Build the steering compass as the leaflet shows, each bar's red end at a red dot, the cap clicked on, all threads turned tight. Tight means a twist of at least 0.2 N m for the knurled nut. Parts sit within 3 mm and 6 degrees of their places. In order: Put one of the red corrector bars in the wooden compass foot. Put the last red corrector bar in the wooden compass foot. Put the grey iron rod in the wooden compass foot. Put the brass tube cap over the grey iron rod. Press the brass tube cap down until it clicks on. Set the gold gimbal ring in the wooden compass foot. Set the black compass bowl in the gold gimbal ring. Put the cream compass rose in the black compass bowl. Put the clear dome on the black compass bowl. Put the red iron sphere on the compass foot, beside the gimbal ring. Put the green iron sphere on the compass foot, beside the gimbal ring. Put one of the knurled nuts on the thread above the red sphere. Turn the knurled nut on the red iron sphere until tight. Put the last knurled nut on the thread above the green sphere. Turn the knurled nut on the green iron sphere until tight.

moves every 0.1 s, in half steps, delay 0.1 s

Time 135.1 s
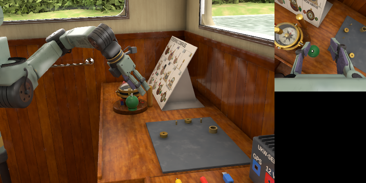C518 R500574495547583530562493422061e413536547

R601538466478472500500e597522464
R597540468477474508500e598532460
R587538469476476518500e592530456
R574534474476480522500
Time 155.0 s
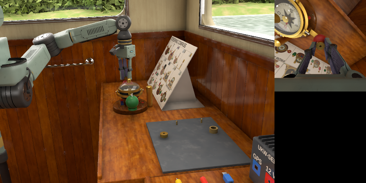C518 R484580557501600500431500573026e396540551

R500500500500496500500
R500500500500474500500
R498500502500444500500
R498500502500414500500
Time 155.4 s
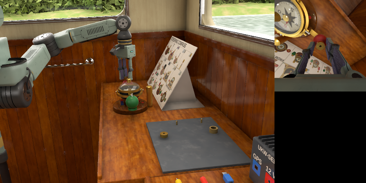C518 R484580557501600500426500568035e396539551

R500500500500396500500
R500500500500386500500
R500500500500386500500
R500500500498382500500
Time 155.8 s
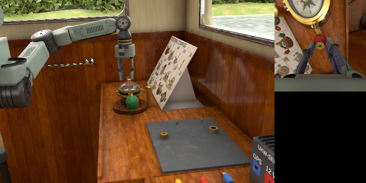C518 R484580557500600500400500506035e395535550

R502498500498382500500
R500500500500384500500e499484494
R500500500500384500500e498494498
R500500500500382500500
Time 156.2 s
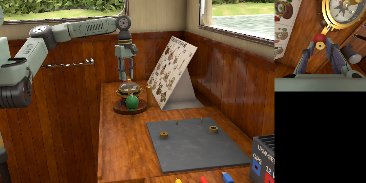C518 R484580557500600500429500430035e395531548

R500500500500382500500e500500500
R500500500500384500500
R500502500500384500500e500510504
R500498500500382500500e500504502
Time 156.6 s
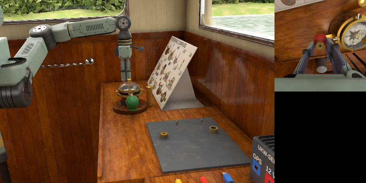C518 R484580557500600500503500400035e395530548

R500500500500382500500
R500500500500382500500e500500500
R498500500500382500500
R500502500500384500500e500510504
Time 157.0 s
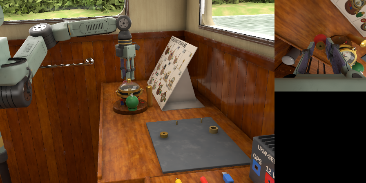C518 R484580557500600500569500428035e395530548

R500498500500382500500e500504502
R500500500500382500500
R500500500500382500500e500500500
R500500500500396500500
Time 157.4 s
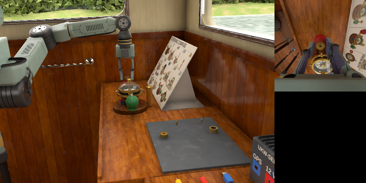C518 R484580557500600500599500512035e395530548

R500502500500412500500e498498498
R500498500500444500500
hold
R500500500500494500500
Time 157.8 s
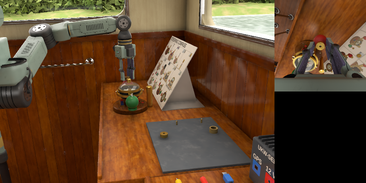C518 R484580557500600500574500568035e395529547

hold
hold
R500500500500502500481
hold
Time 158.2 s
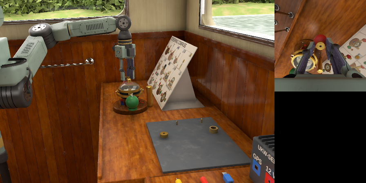C518 R484580557500600500572500570035e395529547

hold
hold
hold
hold
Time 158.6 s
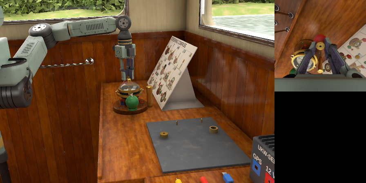C518 R484580557500600500572500569025e395529547

R500500500500502500500
R500500500500524500500
R500500500500556500500
R500500500500586500500
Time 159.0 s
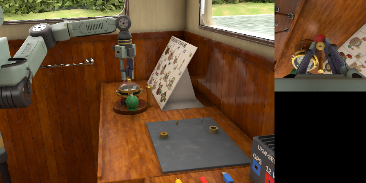C518 R484580557500600500576500565025e395529547

R500500500500606500500
R500500500500616500500
R500500500500618500500
R500500500500618500500
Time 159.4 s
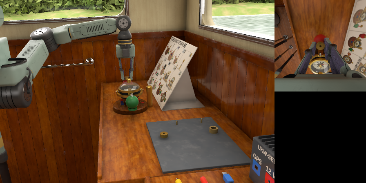C518 R484580557500600500599500511025e395534549

R500500500500620500500
R498500500500620500500
R498500500500616500500
R498500500500616500500e500500500
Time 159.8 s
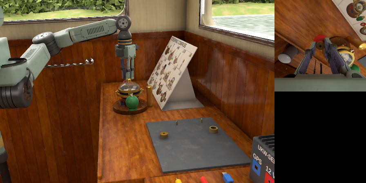C518 R484580557500600500575500433025e396539551

R498500500500618500500
R498500500500616500500
R498500500500616500500e498490498
R498500500500618500500
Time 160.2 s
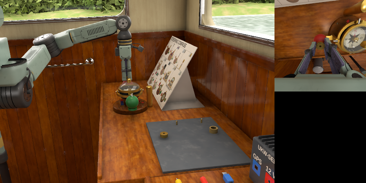C518 R484580557501600500492500400025e396541551

R498500500502616500500
R498500500502620500500e500498500
R498500500502618500500e498490498
R498500500502618500500
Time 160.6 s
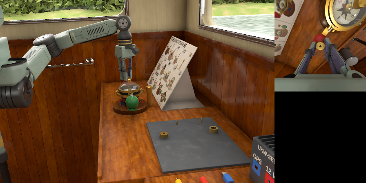C518 R484580557501600500427500432025e396540551

R498500502500618500500e502502500
R498500502500618500500e498492498
R498500502502614500500
R498500502502590500500
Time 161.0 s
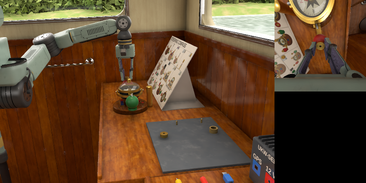C518 R484580557501600500402501518025e396539551

R498500502502554500500
R498500502500534500500
R498500502500526500500
R498500502500526500500
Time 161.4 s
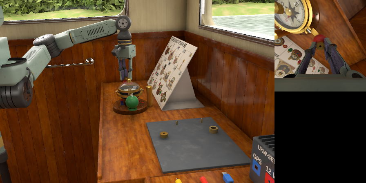C518 R484580557501600500419500559025e396541552

R500500502500526500500e498492498
R500500502500516500500
R500500502500506500500
hold
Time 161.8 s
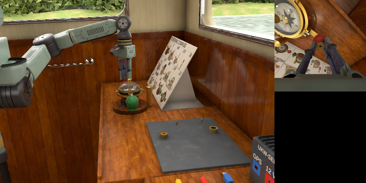C518 R484580557501600500432501573025e396540551

hold
R498500502500500500510
hold
hold
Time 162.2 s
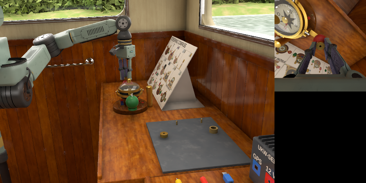C518 R484580557501600500433501574027e396540551

hold
hold
hold
R502500500500488500500
R502500500500458500500
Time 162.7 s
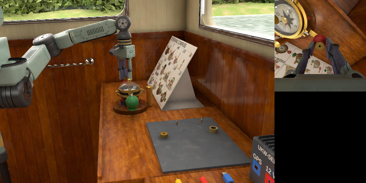C518 R484580557501600500433501574035e396540551

R500500500500428500500
R498500500500402500500
R500500500500388500500
R500500500500386500500e497468490
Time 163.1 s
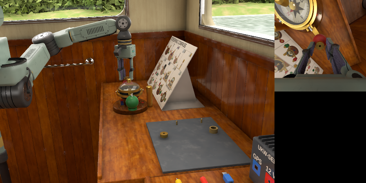C518 R484580557501600500407500536035e395538551

R500500500500386500500
R500498500500382500500
R500500500500382500500
R500500500500384500500e498492496
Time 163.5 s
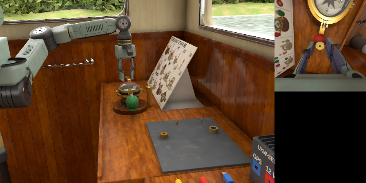C518 R484580557500600500410500457035e395532548

R500500500500382500500
R500500500498384500500e500504502
R500498500500382498500e500506504
R500500500500386500500
